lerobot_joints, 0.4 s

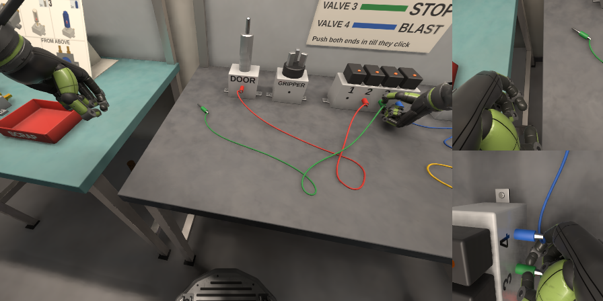R joints 78 73 -72 79 88 -59 141, 595 -487 42, 82 46 -34, -11 -47 -88, 2, tips 16 35 106, 18 58 109, 7 45 63, -10 43 56, -22 42 51. L joints 112 70 -81 115 102 -90 72, 397 247 154, -23 -42 -88, -91 -22 35, 13, tips 17 -27 106, 17 -66 108, 6 -43 74, -10 -41 66, -22 -39 59. Torso joints 306. Base. Head 0 49. Camera 96 -1 392, 66 0 -75, 0 -100 0
{"right_j1.pos": 78.3, "right_j2.pos": 73.4, "right_j3.pos": -72.1, "right_j4.pos": 78.5, "right_j5.pos": 87.9, "right_j6.pos": -59.4, "right_j7.pos": 141.4, "right_grip.pos": 2, "right_thumb_x.pos": 15.7, "right_thumb_y.pos": 34.8, "right_thumb_z.pos": 105.9, "right_index_x.pos": 18.1, "right_index_y.pos": 58.4, "right_index_z.pos": 109.0, "right_middle_x.pos": 6.7, "right_middle_y.pos": 45.2, "right_middle_z.pos": 62.5, "right_ring_x.pos": -10.0, "right_ring_y.pos": 43.1, "right_ring_z.pos": 56.0, "right_little_x.pos": -22.0, "right_little_y.pos": 42.2, "right_little_z.pos": 51.0, "left_j1.pos": 111.5, "left_j2.pos": 69.8, "left_j3.pos": -80.5, "left_j4.pos": 114.7, "left_j5.pos": 102.1, "left_j6.pos": -90.3, "left_j7.pos": 71.7, "left_grip.pos": 13, "left_thumb_x.pos": 17.3, "left_thumb_y.pos": -27.2, "left_thumb_z.pos": 106.1, "left_index_x.pos": 17.3, "left_index_y.pos": -66.3, "left_index_z.pos": 107.5, "left_middle_x.pos": 6.5, "left_middle_y.pos": -43.1, "left_middle_z.pos": 73.9, "left_ring_x.pos": -9.8, "left_ring_y.pos": -40.6, "left_ring_z.pos": 66.2, "left_little_x.pos": -21.6, "left_little_y.pos": -39.3, "left_little_z.pos": 59.1, "t1.pos": 306.1, "forward.pos": 0.0, "left.pos": 0.0, "turn_left.pos": 0.0, "pan.pos": 0.0, "tilt.pos": 49.0}

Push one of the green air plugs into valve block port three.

{"right_j1.pos": 78.1, "right_j2.pos": 73.9, "right_j3.pos": -71.9, "right_j4.pos": 79.7, "right_j5.pos": 87.7, "right_j6.pos": -59.0, "right_j7.pos": 142.1, "right_grip.pos": 0, "right_thumb_x.pos": 17.9, "right_thumb_y.pos": 33.8, "right_thumb_z.pos": 105.0, "right_index_x.pos": 18.3, "right_index_y.pos": 59.4, "right_index_z.pos": 106.0, "right_middle_x.pos": 6.7, "right_middle_y.pos": 45.2, "right_middle_z.pos": 69.7, "right_ring_x.pos": -10.0, "right_ring_y.pos": 42.1, "right_ring_z.pos": 61.0, "right_little_x.pos": -21.0, "right_little_y.pos": 39.2, "right_little_z.pos": 55.0, "left_j1.pos": 111.5, "left_j2.pos": 69.8, "left_j3.pos": -80.5, "left_j4.pos": 114.7, "left_j5.pos": 102.1, "left_j6.pos": -90.3, "left_j7.pos": 71.7, "left_grip.pos": 13, "left_thumb_x.pos": 17.4, "left_thumb_y.pos": -27.3, "left_thumb_z.pos": 106.1, "left_index_x.pos": 17.2, "left_index_y.pos": -66.1, "left_index_z.pos": 107.4, "left_middle_x.pos": 6.5, "left_middle_y.pos": -44.0, "left_middle_z.pos": 73.1, "left_ring_x.pos": -9.8, "left_ring_y.pos": -40.6, "left_ring_z.pos": 66.4, "left_little_x.pos": -21.4, "left_little_y.pos": -39.3, "left_little_z.pos": 59.1, "t1.pos": 306.2, "forward.pos": 0.2, "left.pos": -0.1, "turn_left.pos": 0.1, "pan.pos": -0.1, "tilt.pos": 49.0}
